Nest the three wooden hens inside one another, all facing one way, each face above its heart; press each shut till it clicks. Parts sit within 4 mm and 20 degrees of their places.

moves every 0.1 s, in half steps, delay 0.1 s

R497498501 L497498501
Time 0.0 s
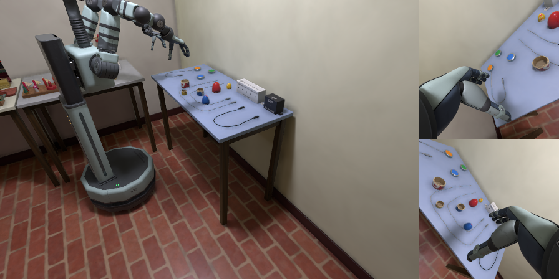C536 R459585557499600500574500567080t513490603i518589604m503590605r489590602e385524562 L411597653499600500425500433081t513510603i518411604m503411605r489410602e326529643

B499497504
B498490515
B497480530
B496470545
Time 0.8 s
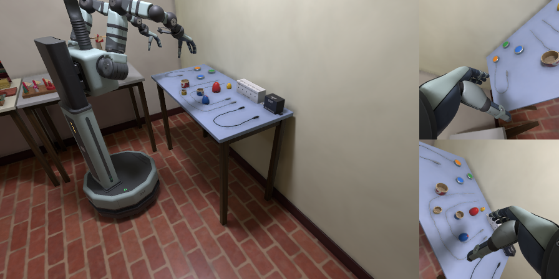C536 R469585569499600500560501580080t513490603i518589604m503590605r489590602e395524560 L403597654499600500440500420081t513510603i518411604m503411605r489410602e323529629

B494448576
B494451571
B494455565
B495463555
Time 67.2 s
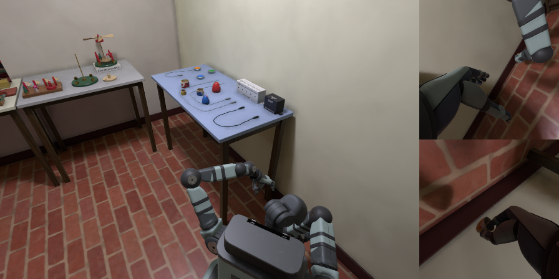C536 R649810436590541489495536593000t512533604i514544606m505538553r492536547e623720409 L570732456500600500404500472081t513510603i518411604m503411605r489410602e480677426

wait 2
R500498500
R500494500 L501492498
R500486500e500490500 L501486498e502488501
R501478498e500482500 L501478498e502478501
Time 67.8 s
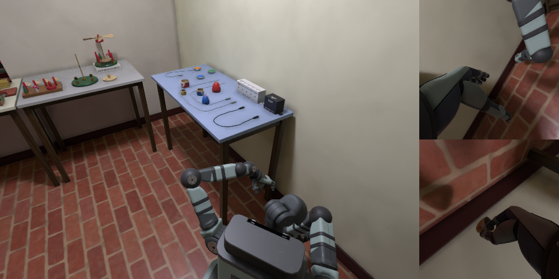C536 R649810436590541488495537593000t512533604i514544606m505538553r492536547e623720409 L570732456500600500404500472081t513510603i518411604m503411605r489410602e480677425

R501472498e500474500 L500472500e501470503
R500468500e500470500 L498466499e501466503
R500462500e500464500 L499460497e501462503
R498456499e500458500 L501456498e502458501
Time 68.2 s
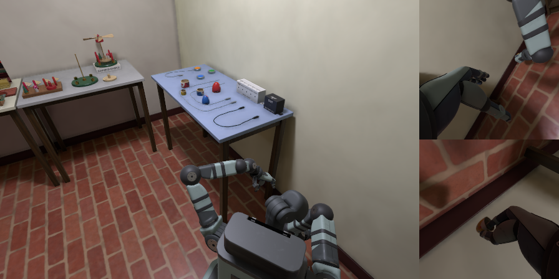C536 R649804436590541488495537593000t512533604i514544606m505538553r492536547e623714409 L570726456500600500404500471081t513510603i518411604m503410605r489410602e480671425

R499448497e501452498 L501450498e503456499
R500444500e501448498 L500444500e502454497
R500450500e501452498 L501448498e501456498
R500456500e500458500 L501456498e502458501
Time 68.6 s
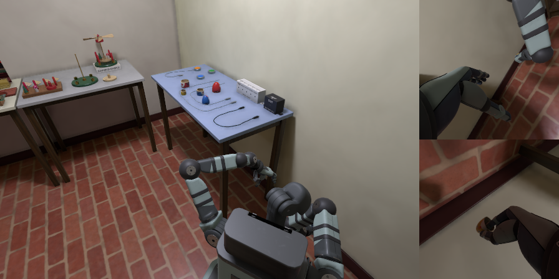C536 R649794436591541488495537593000t512533604i514544606m505538553r492536547e623704408 L570716456500600500404500472081t513510603i518411604m503411605r489410602e480662425

R500458500e500460500 L501458498e502458501
R500458500e500460500 L500458500e502458501
R500456500e500460500 L500456500e502458501
R501458498e500462500 L499458497e501460503
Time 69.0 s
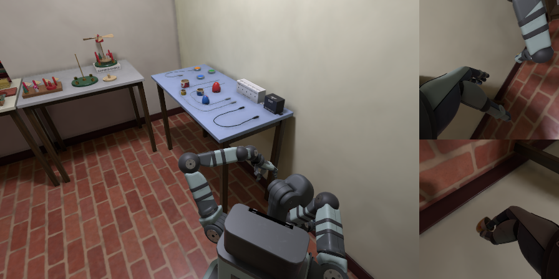C536 R649785436590541488495537593000t512533604i514544606m505538553r492536547e623695408 L570707456500600500404500471081t513510603i518411604m503411605r489410602e480653425

R501456498e500460500 L499456497e502458501
R501458498e500462500 L501458498e502458501
R500460500e500462500 L501460498e502460501
R500462500e500464500 L501460498e501460503
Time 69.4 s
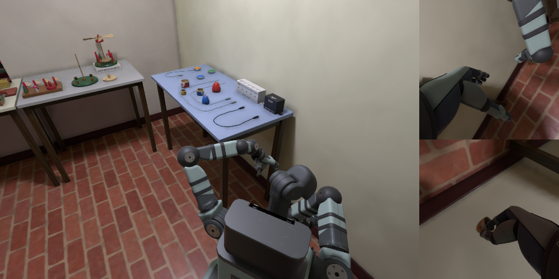C536 R649776436591541488495537593000t512533604i514544606m505538553r492536547e623686408 L570698456500600500404500472081t513510603i518411604m503410605r489410602e480644425

R500458500e499462502 L499458497e501458503
R498454499e500458500 L499454497e502456501
R499456497e500460500 L501456498e502458501
R501458498e500460500 L500456500e502458501
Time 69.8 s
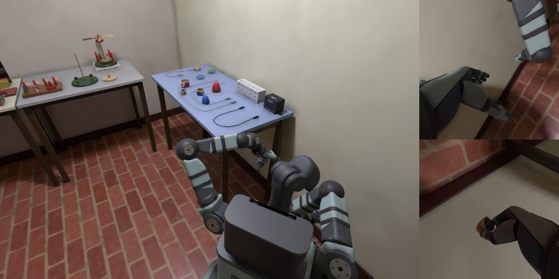C536 R649768436591541489495537593000t512533604i514544606m505538553r492536547e623677408 L570689456500600500404500472081t513510603i518411604m503411605r489410602e480636425

R501458498e500460500 L501458498e501458503
R500458500e500460500 L501458498e501458503
R500458500e500462500 L501458498e502458501
R500458500e500460500 L501458498e502458501
